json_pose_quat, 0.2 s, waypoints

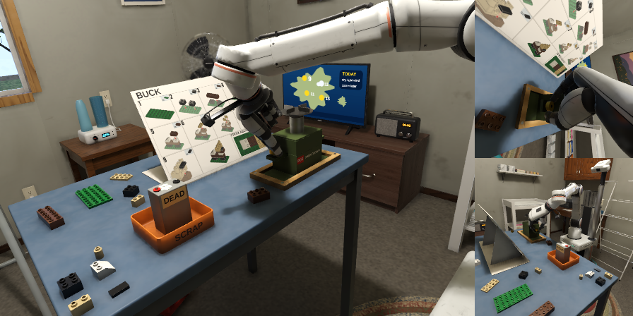R 616 102 99, -25 -45 -86, 88 -47 -1, 15, tips 21 40 176, 22 90 178, 9 64 89, -14 61 80, -32 60 73. Base. Camera 70 690 398, 71 -60 -37, -67 -74 -9
{"arm": {"position": [0.616, 0.102, 0.099], "rotation": [0.133, 0.827, 0.495, -0.230], "gripper": 0.015, "thumb": [0.021, 0.040, 0.176], "index": [0.022, 0.090, 0.178], "middle": [0.009, 0.064, 0.089], "ring": [-0.014, 0.061, 0.080], "little": [-0.032, 0.060, 0.073]}, "base": [0.000, 0.000, 0.000]}

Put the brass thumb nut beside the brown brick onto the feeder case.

{"arm": {"position": [0.614, 0.103, 0.099], "rotation": [0.169, 0.731, 0.632, -0.194], "gripper": 0.020, "thumb": [0.021, 0.038, 0.176], "index": [0.021, 0.095, 0.178], "middle": [0.009, 0.062, 0.099], "ring": [-0.014, 0.059, 0.086], "little": [-0.031, 0.057, 0.080]}}
